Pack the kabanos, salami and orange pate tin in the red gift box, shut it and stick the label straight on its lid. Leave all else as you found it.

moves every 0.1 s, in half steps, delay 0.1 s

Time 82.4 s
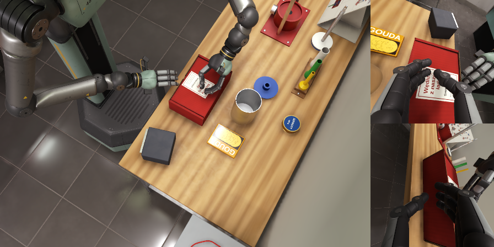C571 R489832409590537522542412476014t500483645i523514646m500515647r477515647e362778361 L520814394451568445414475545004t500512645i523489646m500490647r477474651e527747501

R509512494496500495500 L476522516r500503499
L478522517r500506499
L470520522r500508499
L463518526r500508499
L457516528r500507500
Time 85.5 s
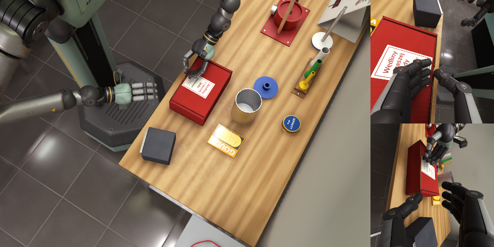C571 R469805383591535522540411477040t500471645i523528646m500528647r477528647e344747333 L506816411451568445414474545004t500512645i523489646m500490647r477490647e521748520

R499498502 L470486453r500499500
R497500501 L464496448
L468502452
L478510470
L490514489e501504487
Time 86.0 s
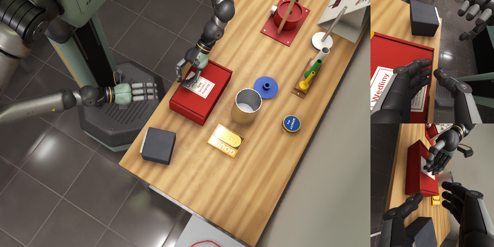C571 R469805383591535522540411477040t500471645i523528646m500528647r477528647e344747334 L499815399451568445415474545004t500512645i523489646m500490647r477489647e521752511

L497516501
L498512503
L498510503
L497506505
L496494507r500497502
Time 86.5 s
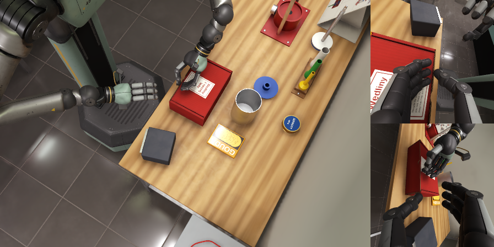C571 R469805383591535522539411477040t500471645i523528646m500528647r477528647e344747334 L499817398451568445414475545004t500512645i523489646m500490647r477492645e521752510

L498480508
L500480504
hold
Lr500501500
hold
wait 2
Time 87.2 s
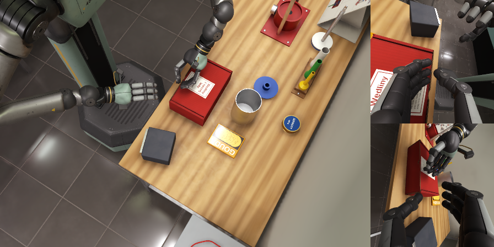C571 R469805383591535522540411477040t500471645i523528646m500528647r477528647e344747334 L499814399451568445414474545004t500512645i523489646m500490647r477490647e522752511

hold
L499498502
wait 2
L523498486
L546498472
L550500467
L542506474
L523514486
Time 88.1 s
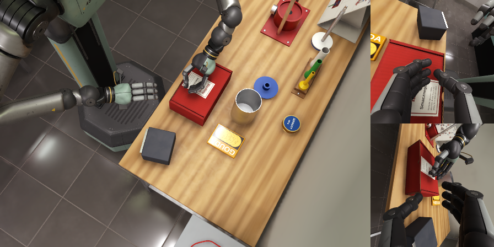C571 R470805383591535522540411477040t500471645i523528646m500528647r477528647e344747334 L508815393450568445415474545004t500512645i523489646m500490647r477490647e524751503

L507518497
L498514503
L497506505r500497500
L507494500r500496501
L520484491
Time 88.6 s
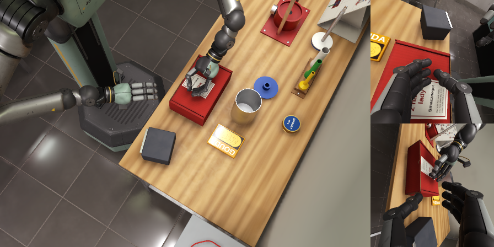C571 R469805383591535522539411477040t500471645i523528646m500528647r477528647e344747334 L510816392451568445415474545004t500512645i523489646m500490647r477491646e525751501

L534484479
L542496474r500500501
L528510484
L510518495r500501500
L498514503
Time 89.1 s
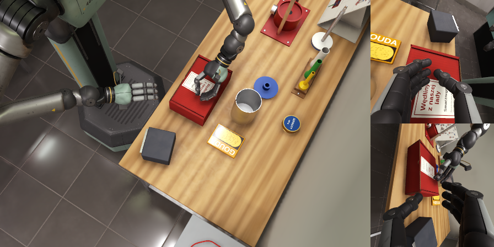C571 R470805383591535522540411477040t500471645i523528646m500528647r477528647e344747334 L518816386451567445415474545004t500512645i523489646m500490647r477492646e526749494

L495508509
L499496513r500496501
L506484520r500496502
L521482539e509482531
L533490558r500499500e510478541
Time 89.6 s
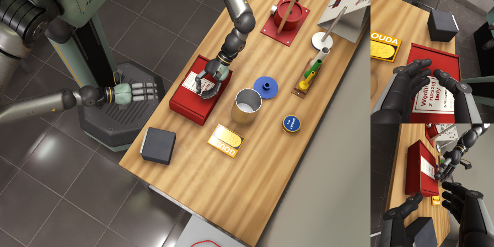C571 R469805383591535522540411477040t500471645i523528646m500528647r477528647e344747334 L520814391451568445414474545004t500512645i523489646m500490647r477489647e527747497

L531500557
L522506541r500501499
L511514521r500501500
L503520507
L497512501
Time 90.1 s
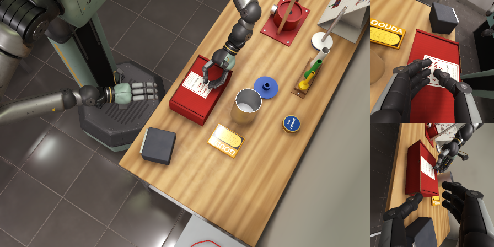C571 R469805383591535522540411477040t500471645i523528646m500528647r477528647e344747334 L526816399451567445414474545004t500512645i523489646m500490647r477492645e528746503

L492506505r500497502
L484494511
L473484517r500496502
L460486523r500497501
L454498528r500499500
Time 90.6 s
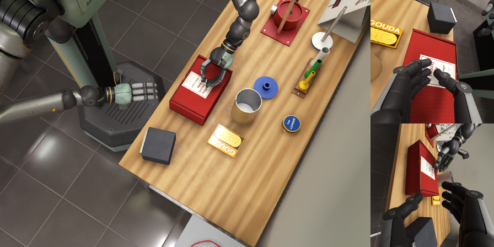C571 R470805383591535522540411477040t500471645i523528646m500528647r477528647e344747334 L521814402451568445414474545004t500512645i523489646m500490647r477489647e527746508

L469512521
L488520509r500501500
L497514501
L496508502
L495494504
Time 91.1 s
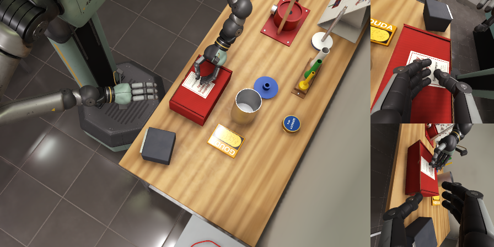C571 R469805383591535522540411477040t500471645i523528646m500528647r477528647e344747334 L518816404451567445414475545004t500512645i523489646m500490647r477492645e525747511

L495482504r500496502
L498480503
L499490502r500499500
hold
hold
L510466525t500502500i500498500m500498500r500499500
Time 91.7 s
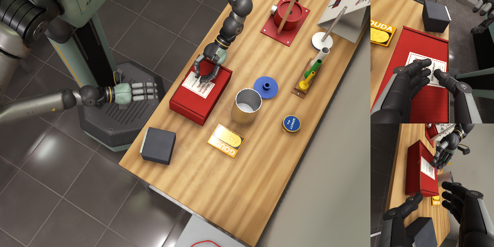C571 R469805383591535522540411477040t500471645i523528646m500528647r477528647e344747334 L518814405451568445414474545004t500512645i523489646m500490647r477489647e525746512

L521436550498500499500t500506500i500495500m500494500r500495500
L526432572495500492500t500509500i500492500m500491500r500492500
L526442584489500487500t500511500i500489500m500489500r500489500
L527450594486500480500t500512500i500488500m500489500r500488500e475440602
L527456594486500477500t500510500i500490500m500490500r500490500
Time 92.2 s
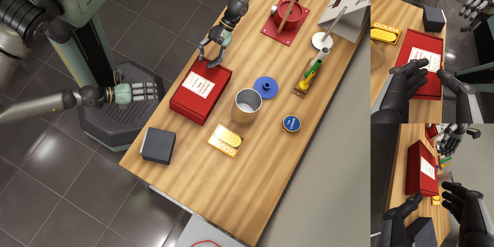C571 R469805383591535522540411477040t500471645i523528646m500528647r477528647e344747334 L524800421456568441413483545023t500521645i523480646m500480647r477480647e523734533

L523464582486500480500
L518474563489502484500
L510484534494502491500
hold
hold
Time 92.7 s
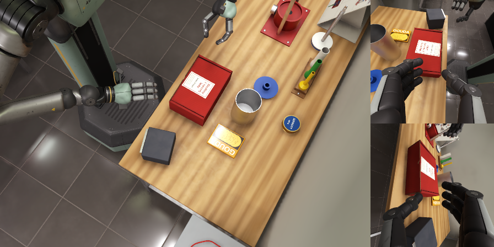C571 R469805383591535522540411477040t500471645i523528646m500528647r477528647e344747334 L529793438466568435412500547039t500529645i523472647m500472647r477472647e516724547

hold
hold
hold
hold
hold
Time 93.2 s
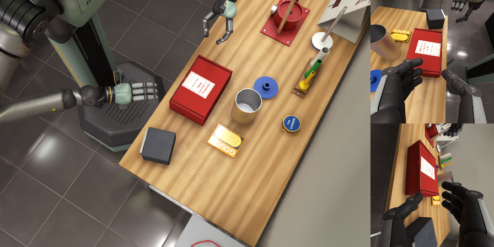C571 R470805383591535522540411477040t500471645i523528646m500528647r477528647e344747334 L529793438465568435412499547039t500529645i523472647m500472647r477472647e516724547

hold
hold
hold
hold
hold
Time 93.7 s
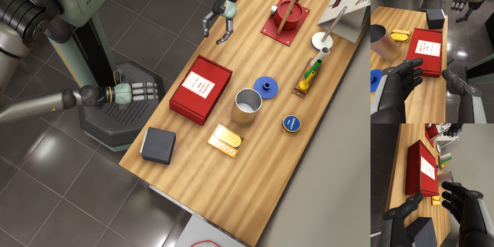C571 R470805383591535522540411477040t500471645i523528646m500528647r477528647e344747334 L529793437465568435412499547039t500529645i523472647m500472647r477472647e517724547

hold
hold
hold
hold
hold
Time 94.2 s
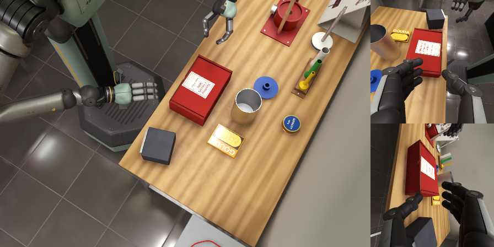C571 R470805383591535522540411477040t500471645i523528646m500528647r477528647e344747334 L529793437465568435412499547039t500529645i523472647m500472647r477472647e517724547

done
